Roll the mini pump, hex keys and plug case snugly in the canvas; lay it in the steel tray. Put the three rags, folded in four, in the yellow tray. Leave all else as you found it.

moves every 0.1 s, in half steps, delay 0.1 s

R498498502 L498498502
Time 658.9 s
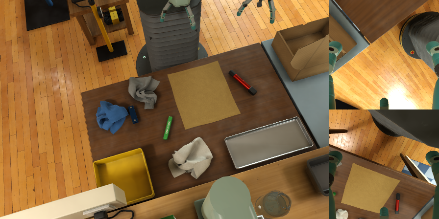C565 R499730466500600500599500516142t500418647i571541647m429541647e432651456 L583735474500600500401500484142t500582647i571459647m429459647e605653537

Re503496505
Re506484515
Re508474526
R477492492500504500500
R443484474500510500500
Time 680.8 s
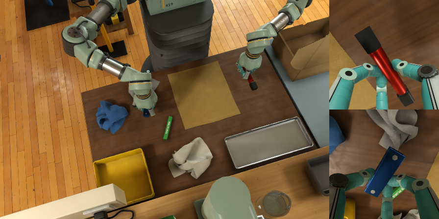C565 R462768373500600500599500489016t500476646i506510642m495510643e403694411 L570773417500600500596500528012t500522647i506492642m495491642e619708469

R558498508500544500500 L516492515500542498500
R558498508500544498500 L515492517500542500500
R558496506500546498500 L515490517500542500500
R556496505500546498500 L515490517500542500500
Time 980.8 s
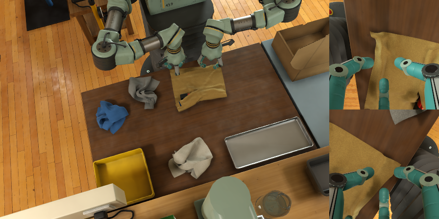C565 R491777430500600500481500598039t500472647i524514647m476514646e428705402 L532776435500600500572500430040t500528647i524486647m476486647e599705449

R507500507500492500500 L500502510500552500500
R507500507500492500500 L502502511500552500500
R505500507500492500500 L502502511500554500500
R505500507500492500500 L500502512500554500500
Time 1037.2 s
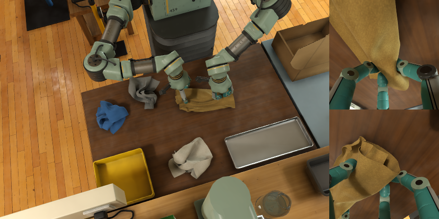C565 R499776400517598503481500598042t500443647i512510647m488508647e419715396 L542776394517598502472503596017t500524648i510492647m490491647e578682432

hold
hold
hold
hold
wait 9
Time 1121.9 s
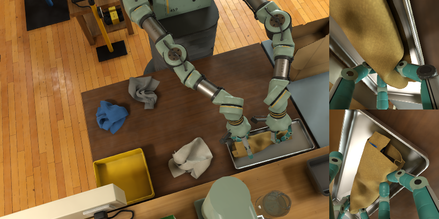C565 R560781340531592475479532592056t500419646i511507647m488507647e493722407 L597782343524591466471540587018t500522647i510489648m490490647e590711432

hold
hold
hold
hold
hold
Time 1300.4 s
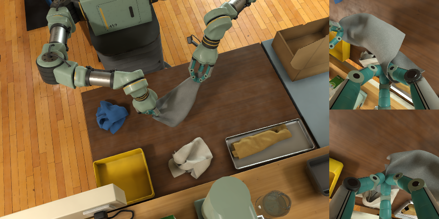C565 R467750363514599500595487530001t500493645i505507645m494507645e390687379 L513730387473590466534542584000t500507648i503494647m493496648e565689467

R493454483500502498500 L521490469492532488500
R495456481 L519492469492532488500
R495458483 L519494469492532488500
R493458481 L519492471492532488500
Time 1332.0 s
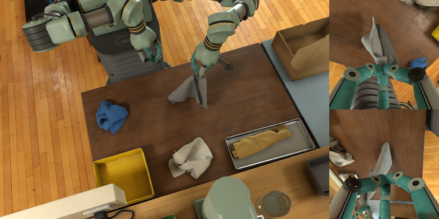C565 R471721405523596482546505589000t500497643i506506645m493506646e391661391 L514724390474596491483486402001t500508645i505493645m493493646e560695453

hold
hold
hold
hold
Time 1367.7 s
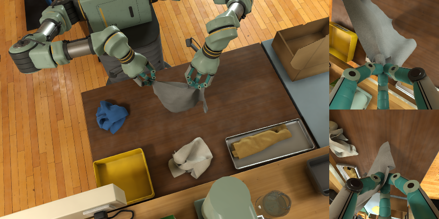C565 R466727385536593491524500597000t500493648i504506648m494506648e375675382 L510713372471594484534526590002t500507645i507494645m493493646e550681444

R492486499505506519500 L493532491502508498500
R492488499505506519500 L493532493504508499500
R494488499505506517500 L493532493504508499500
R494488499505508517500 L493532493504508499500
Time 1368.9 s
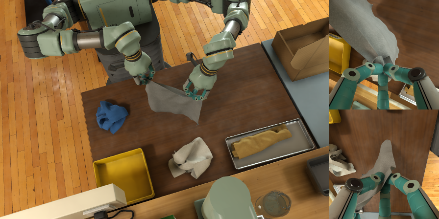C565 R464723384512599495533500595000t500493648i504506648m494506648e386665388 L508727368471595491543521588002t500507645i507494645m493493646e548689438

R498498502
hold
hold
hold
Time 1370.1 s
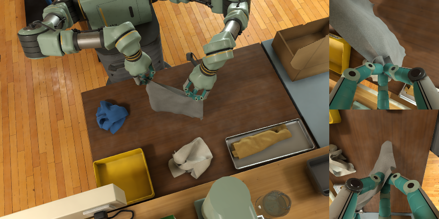C565 R464723383512599495533500595000t500493648i504506648m494506648e386665388 L508727369471595491543521588002t500507645i507494645m493493646e548689438

hold
hold
hold
hold
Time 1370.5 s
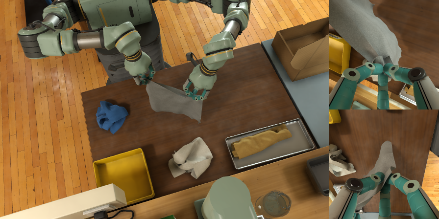C565 R464723383512599495533500595000t500493648i504506648m494506648e386665388 L508727369471595491543521588002t500507645i507494645m493493646e548689438

hold
hold
hold
hold
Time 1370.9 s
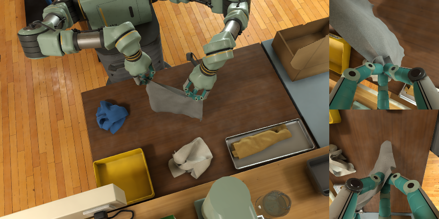C565 R464723383512599495533500595000t500493648i504506648m494506648e386665388 L508727369471595491543521588002t500507645i507494645m493493646e548689438

hold
hold
hold
hold
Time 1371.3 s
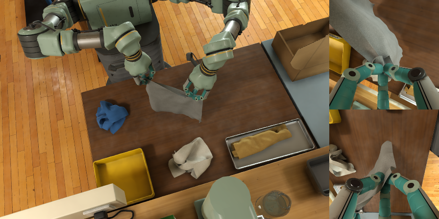C565 R464723383512599495533500595000t500493648i504506648m494506648e386665388 L508727369471595491543521588002t500507645i507494645m493493646e548689438

hold
R499504508 L499504508
R500508514 L502512512
R503514519 L503518519
R505514521 L505520521
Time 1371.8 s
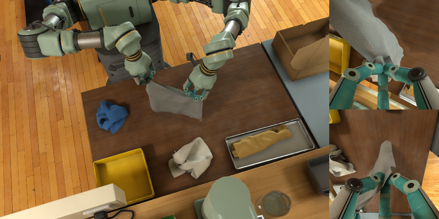C565 R464724384512599495533500595000t500493648i504506648m494506648e386665388 L508728369471595492543521588002t500507645i507494645m493493646e549689439

R505516521 L505520521
R505514521 L505520521
R503514521 L505520521
R502516523 L505520521
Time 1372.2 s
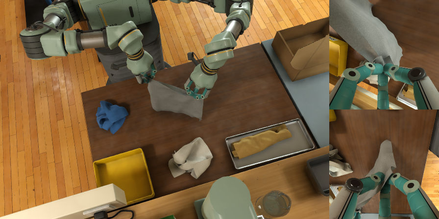C565 R465727387512599495533500595000t500493648i504506648m494506648e387666388 L510731372471595491543521588002t500507645i507494645m493493646e552691441

R504516525 L506520525
R507518530 L507520530
R509520532 L509520532
R509520534 L509520534
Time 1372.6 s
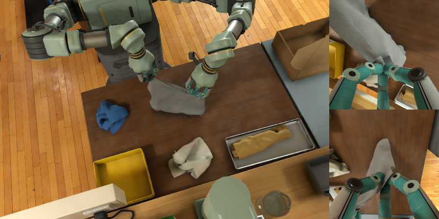C565 R466729390512599495533500595000t500493648i504506648m494506648e389666388 L511735375471595491543521588002t500507645i507494645m493493646e555694444

R509520534 L509520534
R508520536 L509520534502498498500
R509522534 L509522534506494499500
R508524536 L509524534511488498500
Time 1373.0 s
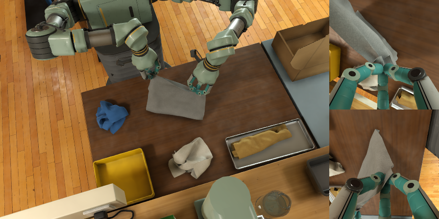C565 R468733395512599495533500595000t500493648i504506648m494506648e391667388 L513738380471595491543521588002t500507645i507494645m493493646e558696448

R508526536 L509526534515484496500
R508528536 L507526534517482497500
R509528534 L507524534517480495500
R509528534 L507526534517480495500
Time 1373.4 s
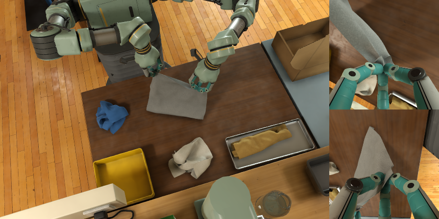C565 R470737401512599495533500595000t500493648i504506648m494506648e394667388 L514742385473596496537515592002t500507645i507494645m493493646e560697451

R509526534 L509526534517480495500
R509526534e524506504 L509528532517480497500
R507528534 L509528532e508504513
R507530534 L509528532
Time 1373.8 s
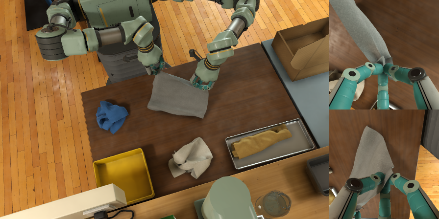C565 R471742406512599495533500595000t500493648i504506648m494506648e398669388 L516747390475597502527505596002t500507645i507493645m493493646e561697453

R507528532 L509528532502496498500
R507530532 L507528532
R507530530 L507530532
R507530530 L507530530
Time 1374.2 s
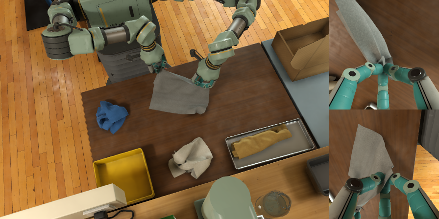C565 R473747410512599495532501595000t500493648i504506648m494506648e402669389 L518752395476597503524503597002t500507645i507493645m493493646e563698457

R507530530 L507530530
R507530532 L507530530
R507530532 L507530532
R507530532 L507528530
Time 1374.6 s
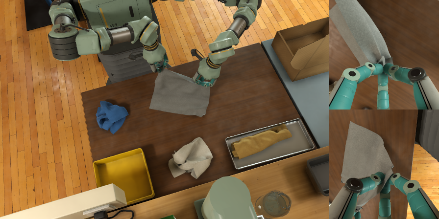C565 R475752415512599495533500595000t500493648i504506648m494506648e406671390 L519757399476597503523502597002t500507645i507493645m493493646e565701461

R506528527 L506526527
R504526525 L506524525
R505524521 L505524521
R503524521 L505524521
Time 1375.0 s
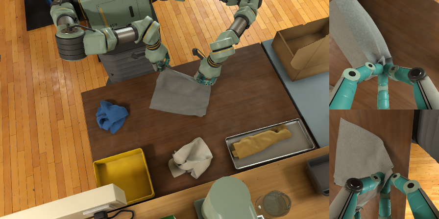C565 R476757419512599495532500595000t500493648i504506648m494506648e411673390 L521762404476597503523503597002t500507645i507493645m493493646e567704464

R503524519 L503524519
R503524521 L503524521
R503522519 L503522521
R505522521 L505522521
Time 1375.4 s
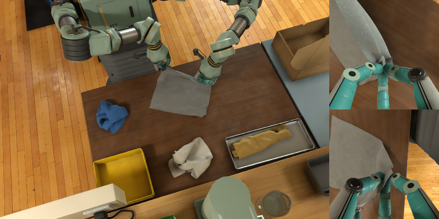C565 R477761422512599495533500595000t500493648i504506648m494506648e414675391 L521766407476597503524502597002t500507645i507493645m493493646e568706467

R505522521 L505522519
R503522519 L503522519
R502516514 L502514514
hold
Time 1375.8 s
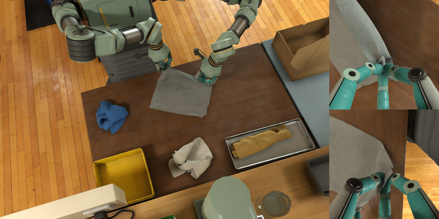C565 R478764425512599495533500595000t500493648i504506648m494506648e417677392 L522770409476597503523502597002t500507645i507493645m493493646e569709470

hold
L498498502
L498498502
hold
R496498499 L498498500
R493498491504498499500 L495498493502492498500
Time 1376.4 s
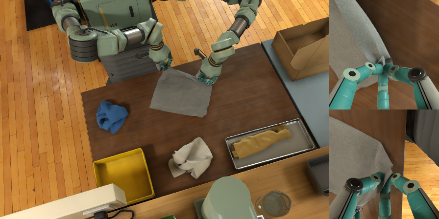C565 R478766426512599495533500595000t500493648i504506648m494506648e418678392 L523771410476597503523502597002t500507645i507493645m493493646e569709471

R490500478506496499500 L492496487505486497500
R487500469508494499500 L491496480507480495500
R486502465508492499500 L490496476507478493500
R486502463508492499500 L490496476507476493500
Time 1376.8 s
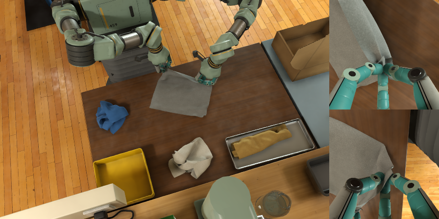C565 R477766422513599499531497595000t500493648i504506648m494506648e415680389 L522771408477597504517500599002t500507645i507493645m493493646e569709468

R488502465508492499500 L490496476507476493500
R488502465508494499500 L490496476507476493500
R486502465509494497500 L490498476509476495500
R486502463509492497500 L488498476509476495500
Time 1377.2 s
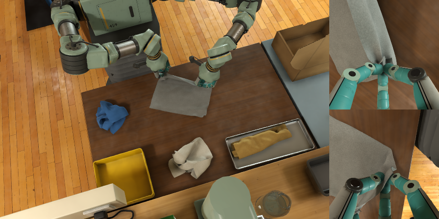C565 R475767417513599504527493596000t500493648i504506648m494506648e409684385 L521771404480598505504495600002t500507645i507493645m493493646e567707463

R486502463509492497500 L488498476509476495500
R486504465508494499500 L490500476507476493500
R487508469508494499500 L492502476507476493500
R489510470508496499500 L491504478505476493500
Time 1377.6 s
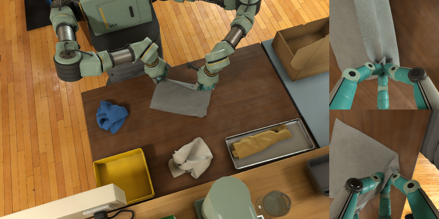C565 R474768411514599509523488597000t500493648i504506648m494506648e403689381 L520771400482598508491490599002t500507645i507493645m493493646e564705458

R489512472506496499500 L491506478505476493500
R489512470506496499500 L491508478505476493500
R487514469506496499500 L490508478507476493500
R487512469506496499500 L491508478507476493500
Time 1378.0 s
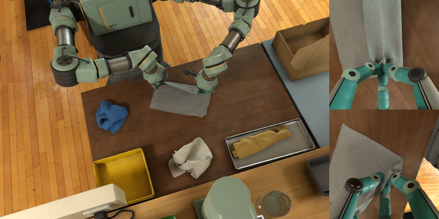C565 R472770407513598513520484597000t500493648i504506648m494506648e399693379 L519773397484598509478488597002t500507645i506493645m493493646e562704453

R487514469509496497500 L491508480507478493500
R489512472 L491508478507478493500
R489514472506496499500 L491508478507478493500
R489512472506496499500 L491508478507476493500
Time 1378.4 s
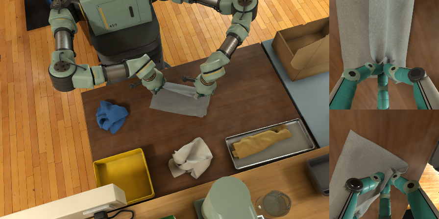C565 R471772402514597517519480596000t500493648i504506648m494506648e396698377 L518774393486598511466485593002t500507645i506493645m493493646e559704449

R489514472508496499500 L491506480505478493500
R490514474 L493508483503482494500
R491514478 L492508485502490498500
R493514483 L494510487
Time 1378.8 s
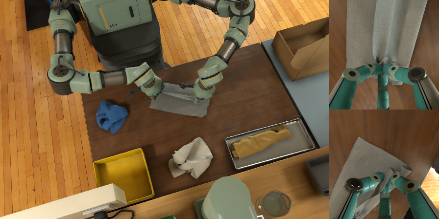C565 R469775398514597521517476596000t500493648i504506648m494506648e393702376 L517776390488598513455483588002t500507645i506493645m493493646e556703444

R494514485 L494510489
R494514485 L494512489
R494514487 L496510489
R492514487 L496510489
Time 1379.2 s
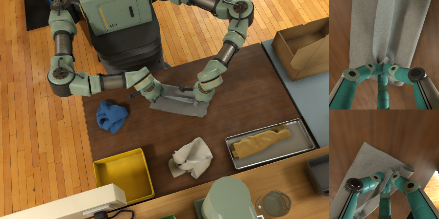C565 R469777395514597522516476596000t500493648i504506648m494506648e392705376 L516778388487598513454482587002t500507645i506493645m493493646e555704442

R492514487 L496510489
R492514485 L496510489
R494514485 L496510489
L495508493
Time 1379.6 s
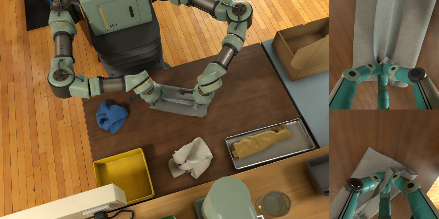C565 R468780393514597522516476596000t500493648i504506648m494506648e391707375 L516780386487598513454483587002t500507645i506493645m493493646e554706440

R495504495
R496500499
hold
L498496502
hold
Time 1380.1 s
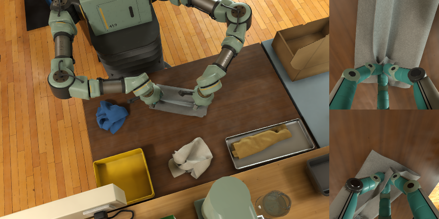C565 R468781392514597522516476596000t500493648i504506648m494506648e391708375 L515781385487598513454483587002t500507645i506493645m493493646e553706439

Rt500512492i486489489m511492491
Rt500493499i504499500m499498499
Ri504499499
Rt500493499i503499499
Rt500489500
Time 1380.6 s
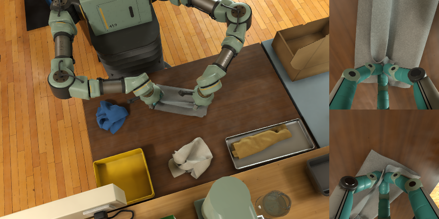C565 R468781392514597522516476596004t500487647i507504647m492504647e391708375 L515781385487598513454483587002t500507645i506493645m493493646e553706439

Rt500488501
Rt500486501
Rt500485501
Rt500485501
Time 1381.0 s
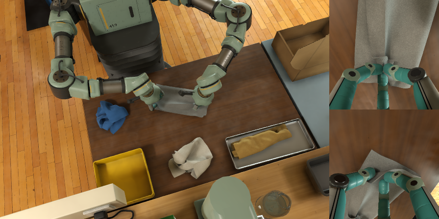C565 R468781392514597522516476596014t500472648i508504647m492504647e391708375 L516781385487598513454483587002t500507645i506493645m493493646e553706439

Rt500484500
Rt500484499
Rt500485499
Rt500489499
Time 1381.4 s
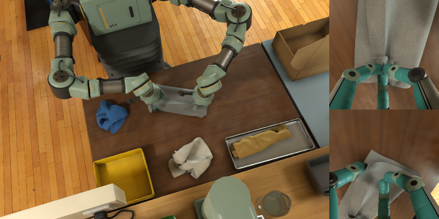C565 R468781392514597522516476596027t500452648i508504647m492504647e391708375 L516781385487598513454483587002t500507645i506493645m493493646e553706439

Rt500494499
hold
Lt500505500i500503501m500503501
Lt500508499
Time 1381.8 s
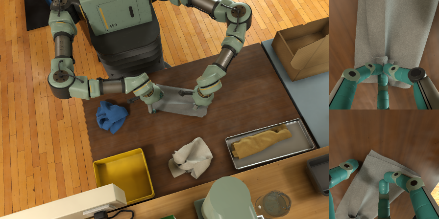C565 R468781392514597522516476596032t500444647i508504647m492504647e391708375 L516781385487598513454483587002t500507645i506493645m493493646e553706439

Lt500511501
Lt500514503i500501500
Lt500516503
Lt500516502
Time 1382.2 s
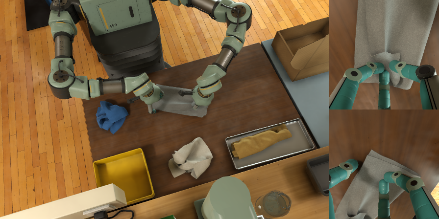C565 R468781392514597522516476596032t500444647i508504647m492504647e391708375 L516781385487598513454483587010t500521647i507496647m492496647e553706439

Lt500515501
Lt500516500
Lt500516500
Lt500515499
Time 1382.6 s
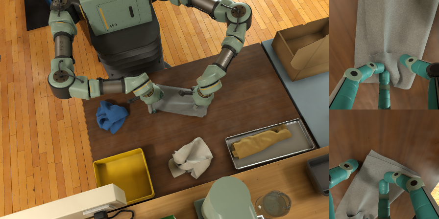C565 R468781392514597522516476596032t500444647i508504647m492504647e391708375 L516781385487598513454483587023t500541648i507496647m492496647e553706439

Lt500512499
hold
Lt500504499
hold
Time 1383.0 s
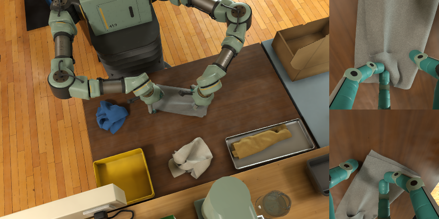C565 R468781392514597522516476596032t500444647i508504647m492504647e391708375 L516781385487598513454483587032t500555647i507496647m492496647e553706439

hold
R498488502 L498488502
R496480499 L498480502
R496470499 L498472502
R494468497 L497468504
R494466499 L497468504
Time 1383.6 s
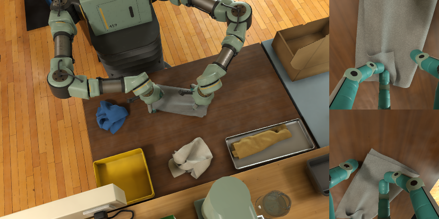C565 R467779391514597522517476596032t500444647i508504647m492504647e390707375 L515779385487598513454483587033t500556647i507496647m492496647e553705440

R494468497500498500500 L497468504500502498500
R497470495498490500500 L494470509496516497500
R497474491496482497500 L493472517490530496500
R498478489496474497500 L492472525487544496500
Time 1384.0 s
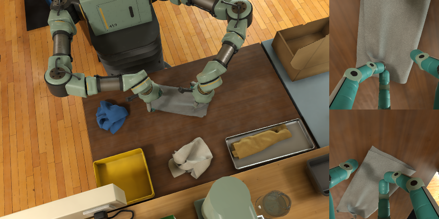C565 R467774391514597522515476596032t500444647i508504647m492504647e390704375 L515775386488598513456483588033t500556647i507496647m492496647e553702440

R498480488496472497500 L493472527485548495500
R496480487496470499500 L493472529485552495500
R496480487494470499500i499500500 L493474529487552496500
R496480487494470499500 L491474529487552496500
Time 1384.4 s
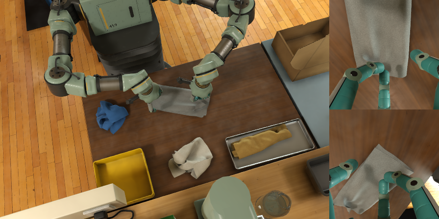C565 R467771389512597522502478598032t500444647i508504647m492504647e390703376 L515771389493599508478491597033t500556647i507496647m492496647e556701444

R496480487494470497500 L491474529487552496500
R496480487496470497500 L491474529485552495500
R496480487496470497500 L493474529485552495500
R496480487496470499500 L493474529485552495500
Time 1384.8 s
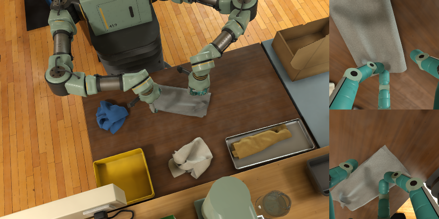C565 R467769386509597521486481597032t500444647i507504647m492504647e391703376 L514768393496600501505499600033t500556647i507496647m492496647e559701448

R496482489494470499500 L493474529487552496500
R498480488494472499500 L493474529487552496500
R498480488494472499500 L493474529487552496500
R498480488496470497500 L493474529485552495500
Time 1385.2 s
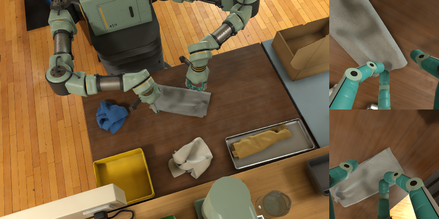C565 R466766384507598519470483594032t500444647i507504647m492504647e392702376 L513764397498600494533506594033t500556647i507496647m492496647e562701453

R496480487496470497500 L493474529485552495500
R496480487496470497500 L491474529485552495500
R496482489494470497500 L491474529487552496500
R500484488494466497500 L489480529489552494500
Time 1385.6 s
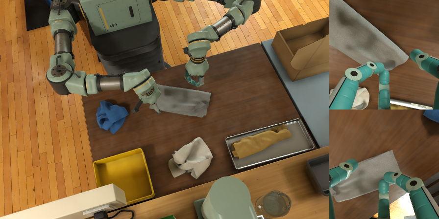C565 R466763382505598518456486588032t500444647i507504647m492504647e393702376 L513760401497599487558512581033t500556647i507496647m492496647e564702459

R502488488497464495500 L485484528493552493500
R506492487497460493500 L481490527495552491500
R508492487499460494500e516512503 L479492527497552491500
R508494487497458493500e516512503 L479492527499554492500
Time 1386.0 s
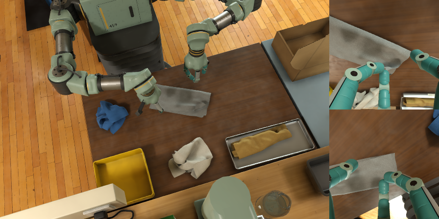C565 R467762380503598517440488579032t500444647i507504647m492504647e394703376 L511758405496598482578514561033t500556647i507496647m492496647e566703462

R508492487497458491500 L479492527499554492500
R508492487497458491500 L479492527498554489500
R508494487497458491500 L479492527498554489500
R508494487499458494500 L479492527498554489500
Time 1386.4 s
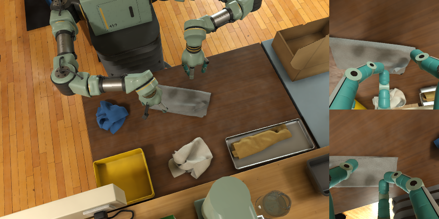C565 R468761378503599517423492564032t500444647i507504647m492504647e396705377 L508757409496598483593510536033t500556647i507496647m492496647e566703462

R508494487497458493500 L480492525498554489500
R508492487497460493500 L479494527497554491500
R508492489497460491500 L479494527497552491500
R508492487499460492500 L479494527499552492500
